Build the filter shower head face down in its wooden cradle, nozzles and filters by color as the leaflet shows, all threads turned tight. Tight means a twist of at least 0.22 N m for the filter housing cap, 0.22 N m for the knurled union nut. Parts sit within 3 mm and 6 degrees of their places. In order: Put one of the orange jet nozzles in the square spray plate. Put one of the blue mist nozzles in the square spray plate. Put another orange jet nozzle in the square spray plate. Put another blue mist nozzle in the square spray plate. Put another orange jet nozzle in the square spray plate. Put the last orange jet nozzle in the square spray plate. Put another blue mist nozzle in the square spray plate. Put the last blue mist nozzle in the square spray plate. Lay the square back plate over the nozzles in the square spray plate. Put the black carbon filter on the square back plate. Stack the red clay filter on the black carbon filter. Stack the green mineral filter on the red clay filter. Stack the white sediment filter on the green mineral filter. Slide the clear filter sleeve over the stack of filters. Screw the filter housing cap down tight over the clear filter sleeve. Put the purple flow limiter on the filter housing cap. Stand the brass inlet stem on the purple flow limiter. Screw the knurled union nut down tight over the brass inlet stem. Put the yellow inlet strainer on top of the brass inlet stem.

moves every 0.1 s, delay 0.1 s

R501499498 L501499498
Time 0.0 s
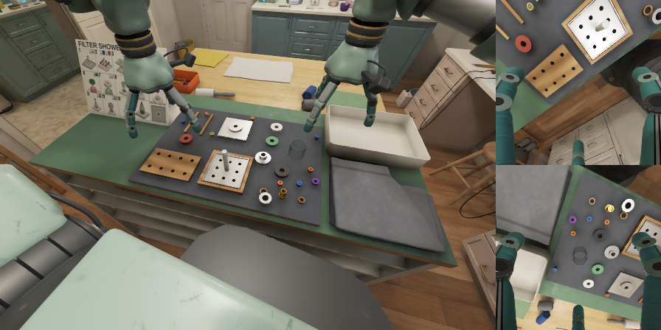C551 R555569343500600500408500538142t500418647i571541647m429541647e598525289 L456573342500600500592500462142t500582647i571459647m429459647e400500302 E523551

B500500504
B500501513
L500498498 B501503526
B501504540
B501505553
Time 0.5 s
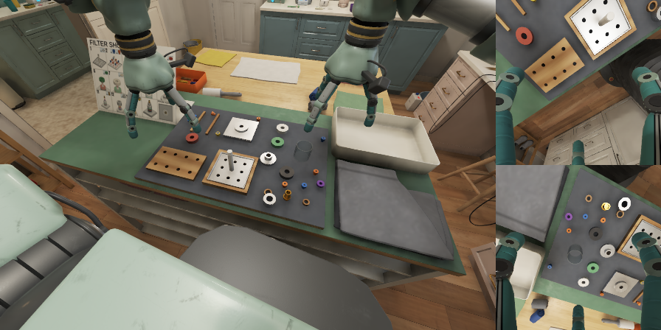C551 R555569343500600500408500538142t500418647i571541647m429541647e598525288 L456573342500600500592500462142t500582647i571459647m429459647e400500303 E523551

B501506563
R499498498 B501507571
B501508577
B502508580
B502508581
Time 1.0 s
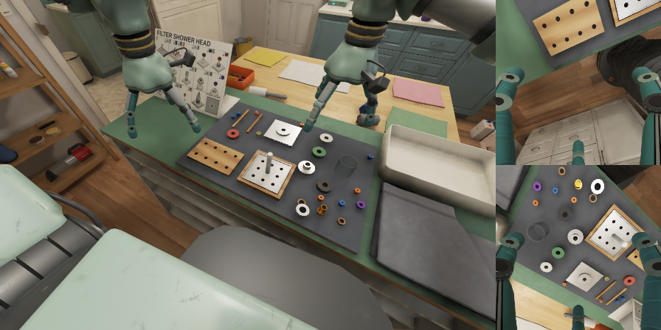C551 R555569343500600500408500538142t500418647i571541647m429541647e600525286 L456573342500600500592500462142t500582647i571459647m429459647e402500304 E523551

B501508579
B501508575
B501507569
B501506560
B501505549
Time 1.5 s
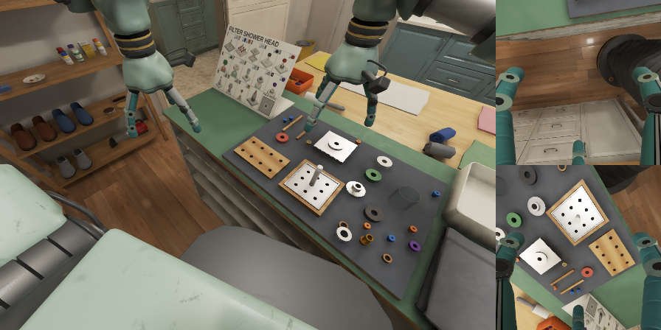C551 R555569343500600500408500538142t500418647i571541647m429541647e600525287 L456573342500600500592500462142t500582647i571459647m429459647e402500303 E523551

B501503537
B501502523
B500501510
hold
hold
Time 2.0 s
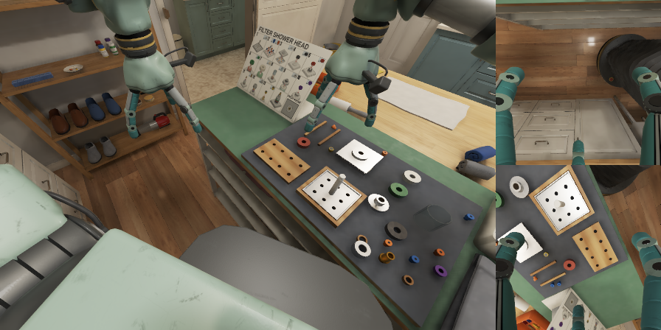C551 R555569343500600500408500538142t500418647i571541647m429541647e599525289 L456573342500600500592500462142t500582647i571459647m429459647e400499302 E523551

hold
hold
hold
hold
hold
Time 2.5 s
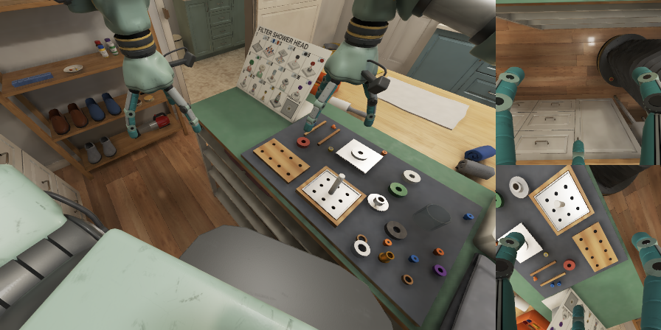C551 R555569343500600500408500538142t500418647i571541647m429541647e598525289 L456573342500600500592500462142t500582647i571459647m429459647e400500302 E523551

hold
E490498
E465494
E431487
E401482
E386479
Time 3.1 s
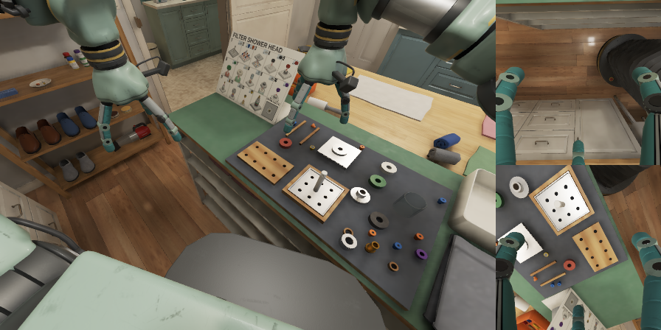C550 R537569349500600500403500523142t500418647i571541647m429541647e588526303 L439573333500600500597500477142t500582647i571459647m429459647e390500284 E514549

E393481
E420486
hold
hold
hold
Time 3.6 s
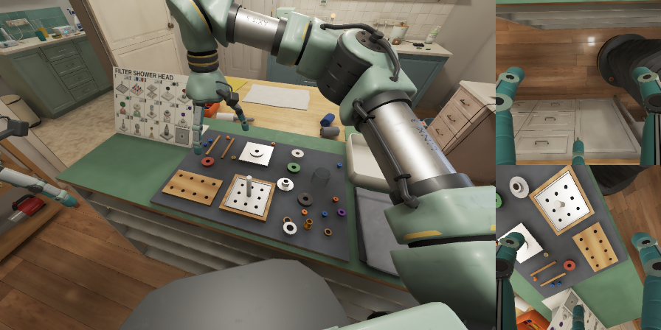C545 R482571350500600500402500479142t500418647i571541647m429541647e548528330 L401575293500600500598500521142t500582647i571459647m429459647e377502228 E488545

hold
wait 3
R508504497500501500500t500508500i493496500m507496500
R515508494500502500500t500512500i490494500m510494500
R520513493t500511500i490494500m510494500
R522514492500502500500t500509499i491495499m509495499
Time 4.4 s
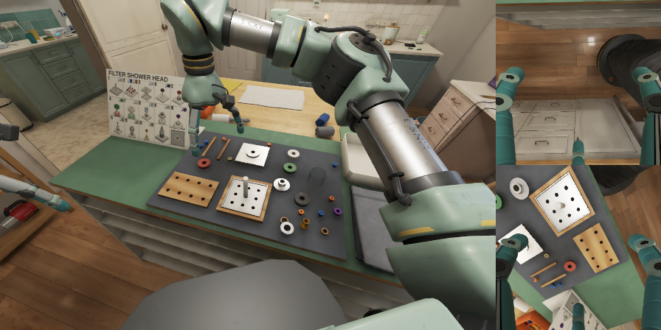C545 R482572349500600500402500478133t500425647i565537647m435537647e548529331 L400575292500600500597500522142t500582647i571459647m429459647e378502226 E487545

R525516492500503500500t500506500i491495500m509495500
R527518490500504500500t500505500i491495500m509495500
R528520490500504500500t500505500i490494500m510494500
R529520490500504500500t500507500i490494500m510494500
R529521490500504500500t500508500i490494500m510494500
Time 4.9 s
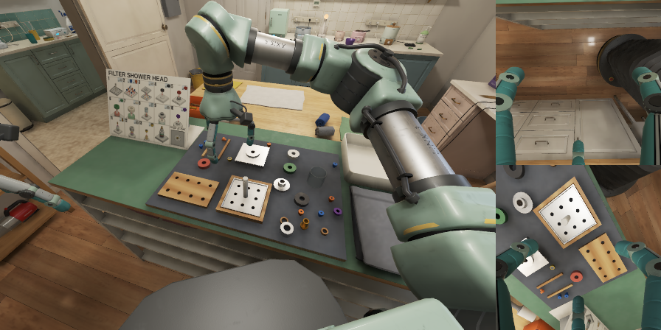C545 R491579346500600500402500483105t500436647i551529647m449529647e559535333 L400575292500600500597500522142t500582647i571459647m429459647e377502226 E487545

R530520490t500508500i490494500m510494500
R530521489500503500500t500508500i490494500m510494500
R530520490500503500500t500508500i490494500m510494500
R529521490500504500500t500509500i489494500m511494500
R529521490500504500500t500511500i489494500m511494500
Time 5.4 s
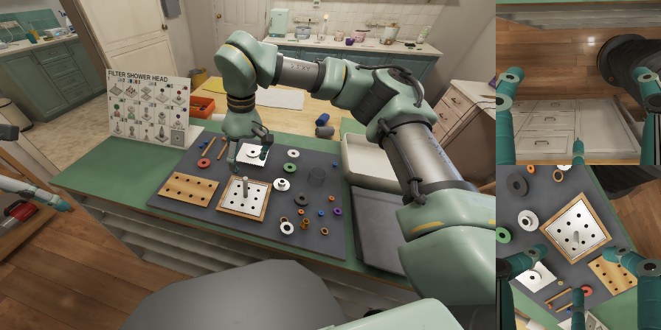C545 R502588342500600501401500487074t500448647i536521647m464521647e571542334 L400575292500600500597500522142t500582647i571459647m429459647e377502226 E487545

R529521490499504500500t500512500i489494500m511494500
R529521489499504500500t500512500i489494500m511494500
R529520490500504500500t500512500i495497500m505497500
R529520490500504500500t500513500i495497500m505497500
R529520490500504500500t500513500
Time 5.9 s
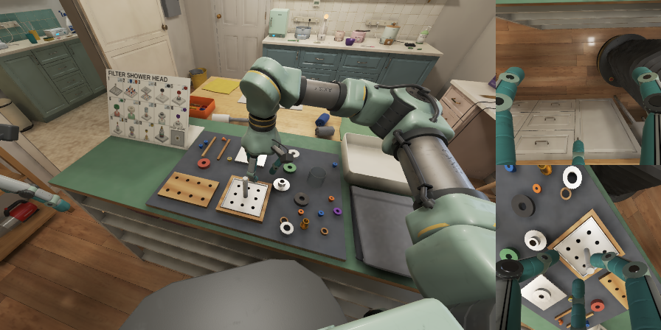C545 R514597339500600500400500493040t500466647i522513647m478513647e583550332 L400575292500600500597500522142t500582647i571459647m429459647e377502226 E487545

R529521490500503500500t500504498i492495497m508495497
R529521490500503500500t500513494i480488490m520488490
R529521490500503500500t500504499i495497498m505497498
R529520490500504500500t500511497i491495495m509495495
R529520489500504500500t500496503i511507505m489507505
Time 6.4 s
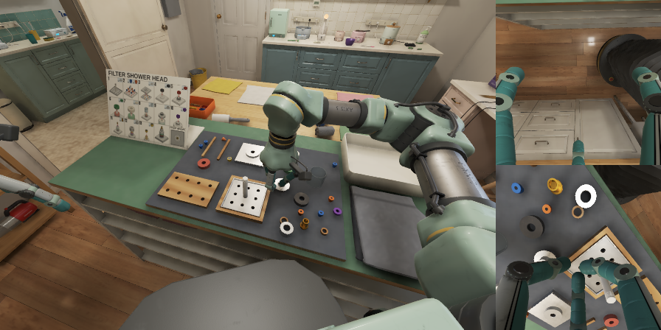C545 R525606335500600500400500498007t500482643i508504641m492504641e595556328 L400575292500600500597500522142t500582647i571459647m429459647e377502226 E487545

R529520489500504500500
R529521490500504500500t500494503
R528521490500504500500
R528521490
R524518491500503500500
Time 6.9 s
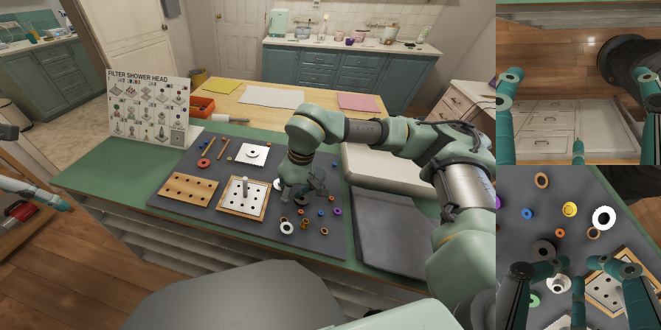C545 R537615331500600500400500504026t500478646i518511646m482511646e606562321 L400575292500600500597500522142t500582647i571459647m429459647e377502226 E487545

R521517492500503500500
R518515493500503500500
R517514494
R512509496
R507504497500501500500
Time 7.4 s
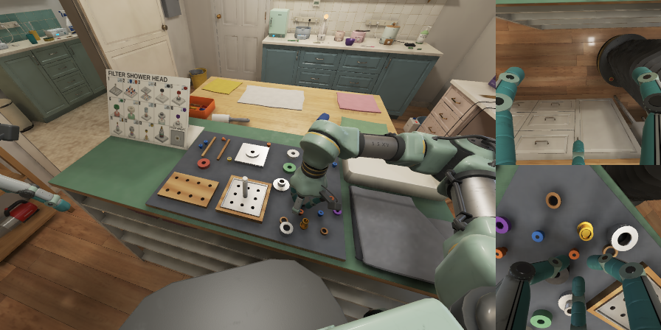C545 R545623329500600500400500508027t500478647i518511646m482511646e614566315 L400575292500600500597500522142t500582647i571459647m429459647e377502226 E487545

hold
hold
R500499499
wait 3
R500498498
hold
hold
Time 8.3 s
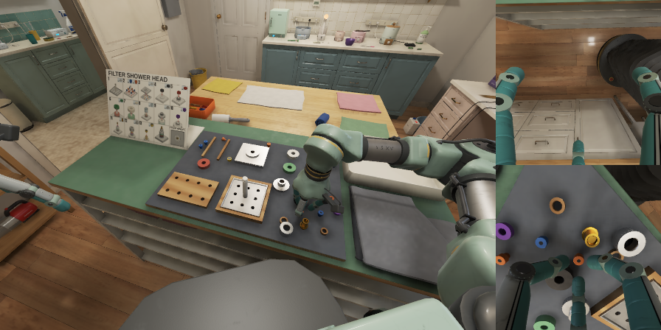C545 R547624328500600500400500508027t500478647i518511646m482511646e616567313 L400575292500600500597500522142t500582647i571459647m429459647e377502226 E487545

hold
R500509500
R499517501
R500521501
R500516501
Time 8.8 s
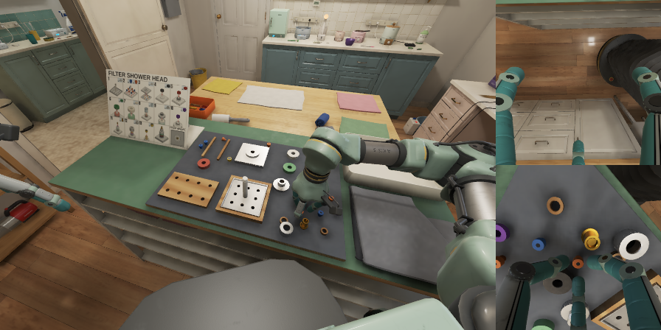C545 R547627328500600500400500508027t500478647i518511646m482511646e616568313 L400575292500600500597500522142t500582647i571459647m429459647e377502226 E487545

hold
R500503499
hold
hold
hold
Rt500504500i497498500m503498500
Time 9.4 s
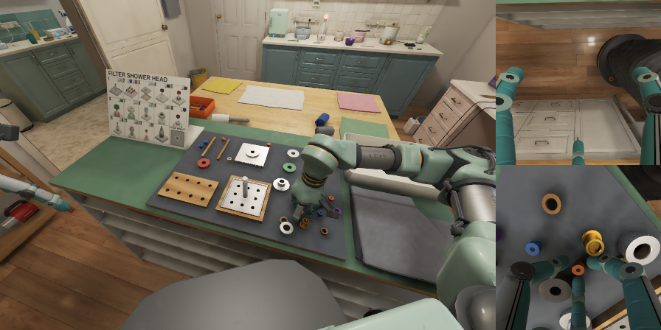C545 R547631329500600500400500508027t500478647i518511646m482511646e615570313 L400575292500600500597500522142t500582647i571459647m429459647e377502226 E487545

R500500499t500505500i496498500m504498500
Rt500505500i496497500m504497500
Rt500505500i496497500m504497500
Rt500505500i496497500m504497500
R501498499t500505500i496498500m504498500
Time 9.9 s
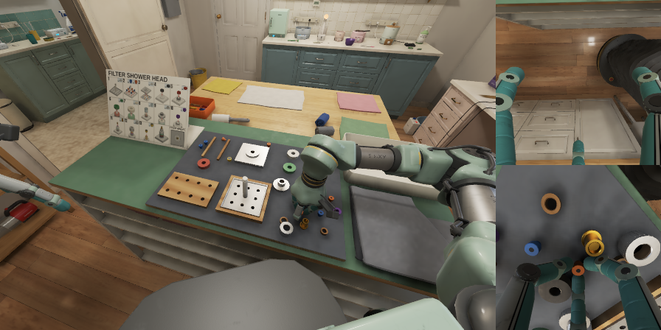C545 R546631328500600500400500508016t500484647i514508647m486508647e615571313 L400575292500600500597500522142t500582647i571459647m429459647e377502226 E487545

R501496499t500501499i499499499m502499499
R499492498500499500500t500504498i495497497m506497497
R488486495500496500500t500507496i490494494m510494494
R475480492500492500500t500509496i489494494m511494494
R460478487500486500500
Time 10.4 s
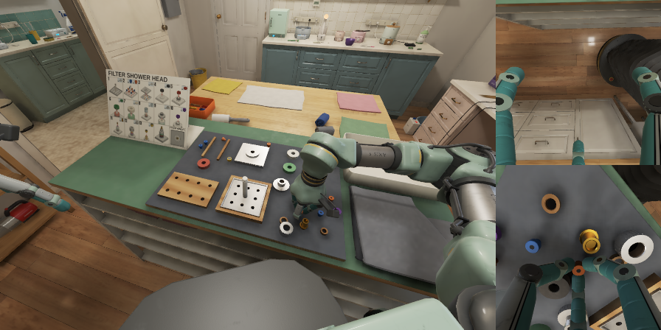C545 R545628328500600500400500506012t500486646i513507646m488507646e615570314 L400575292500600500597500522142t500582647i571459647m429459647e377502226 E487545

R449479485500481500500
R442481488500477500500
R440483494500476500500
R440483505500476500500
R442484514500476500500
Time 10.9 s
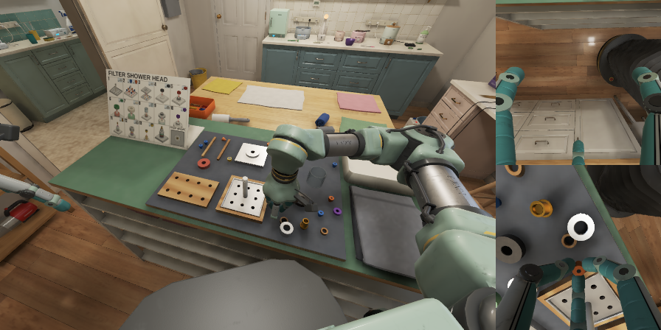C545 R524621324500600500402500478012t500487646i512507646m488507646e596567326 L400575292500600500597500522142t500582647i571459647m429459647e377502226 E487545

R445489523500477500500
R449496528500478501500
R460510524500484501500
R473521518
R487520509
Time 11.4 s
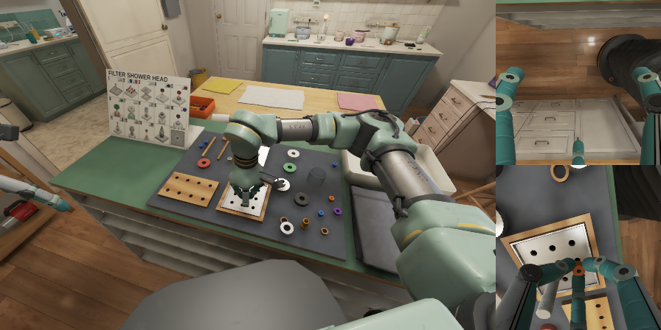C545 R503619333500600499413500451012t500487646i512507646m488507646e574562334 L400575292500600500597500522142t500582647i571459647m429459647e377502226 E487545

R496512503
hold
hold
hold
hold
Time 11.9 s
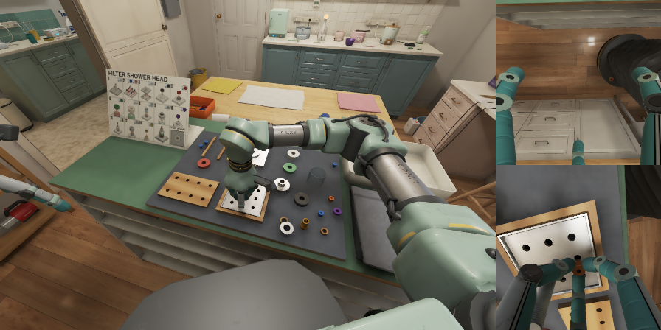C545 R500624335500600500414500449012t500487646i512507646m488507646e571566334 L400575292500600500598500522142t500582647i571459647m429459647e377502226 E487545

hold
hold
R502498500
hold
hold
R502499499
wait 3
R501505499
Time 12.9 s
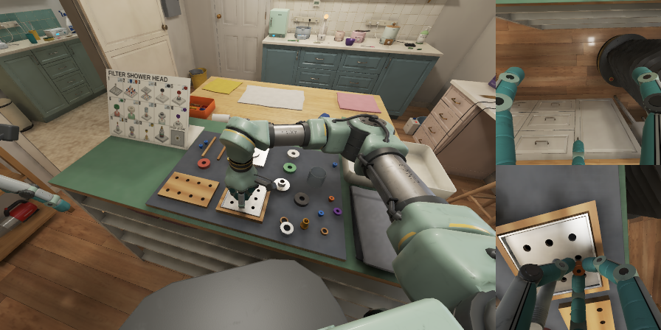C545 R500624335500600500414500450012t500487646i512507646m488507646e571565334 L400575292500600500597500522142t500582647i571459647m429459647e377502226 E487545

R502511499
R502514499
R502513499
hold
hold
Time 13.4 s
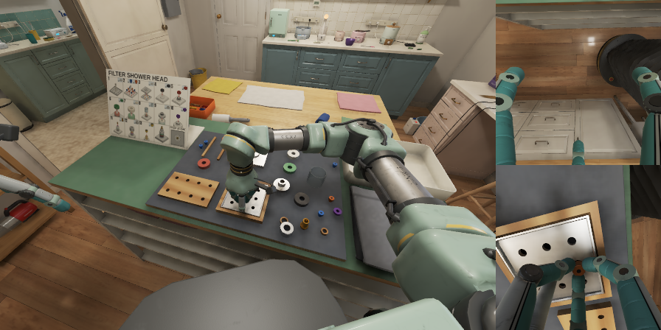C545 R501628335500600500414500450012t500487646i512507646m488507646e571568333 L400575292500600500597500522142t500582647i571459647m429459647e377502226 E487545

hold
hold
Rt500506497i492496496m508495496
R501498500t500502499i497499499m503498499
R501497500t500499500i501500500m499500500
R501495500t500498500i502501500m498501500
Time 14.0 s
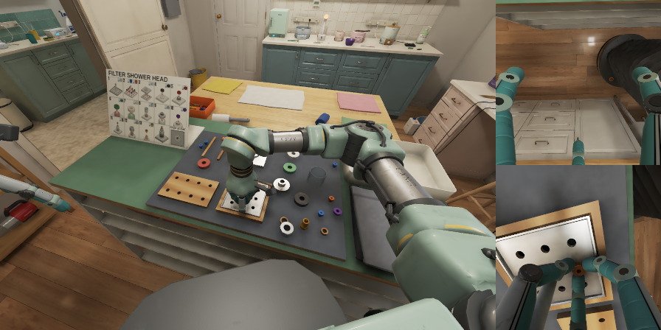C545 R501629335500600500414500450012t500486646i512507646m487507646e571569333 L400575292500600500597500522142t500582647i571459647m429459647e377502226 E487545

R501490499t500497500i503501500m497502500
R503485498t500496500i504502500m497502500
R512482493t500495500i504502500m496502500
R525482487t500496500i503502500m497502500
R540486479500499500500t500497500
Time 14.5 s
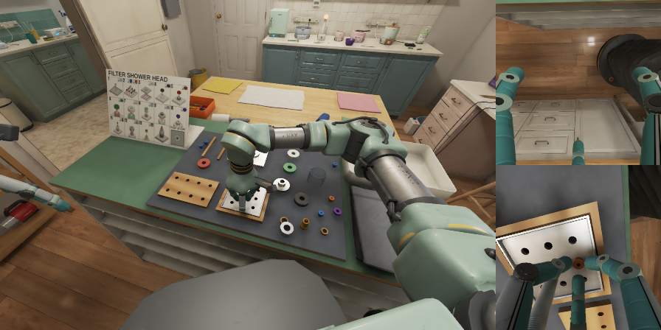C545 R501625334500600500414500450022t500481647i517509646m483509647e572566334 L400575292500600500597500522142t500582647i571459647m429459647e377502226 E487545

R551489474
R558493473500498500500
R561495475500498499500
R563497481500498499500
R564497487
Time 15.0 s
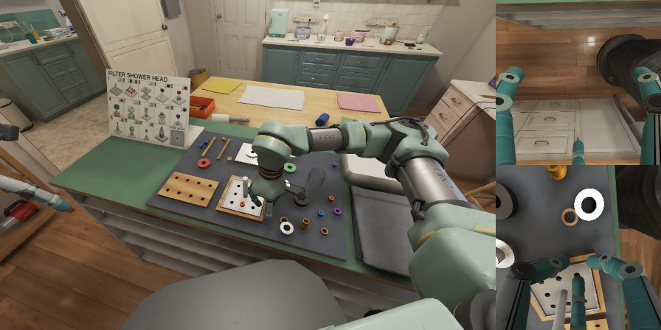C545 R521621326500600501414500448027t500479647i518510646m482511647e591564329 L400575292500600500598500522142t500582647i571459647m429459647e377502226 E487545

R565497495499498500500
R565497501
R565498507500498500500
R563501510
R553507510500498499500
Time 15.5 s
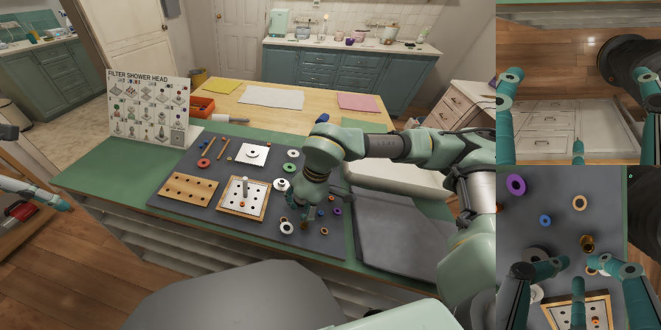C545 R547620324500600500416500446027t500479647i518510646m481511647e617561314 L400575292500600500597500522142t500582647i571459647m429459647e377502226 E487545

R541512508
R525511504
hold
R504501500501500500500
hold
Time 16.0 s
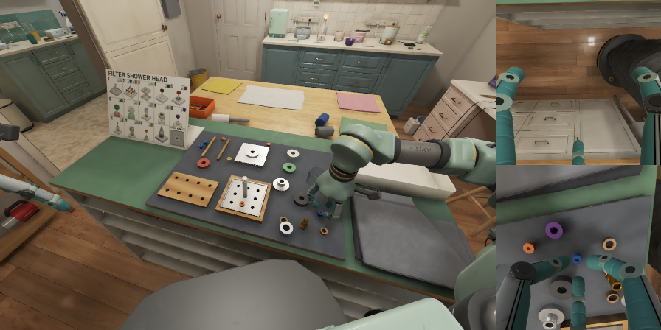C545 R562624327500600500417500444027t500479647i518510646m481511647e628561302 L400575292500600500597500522142t500582647i571459647m429459647e377502226 E487545

hold
R500499499
R499504500
R499513500e496502504
R498519501e497504504
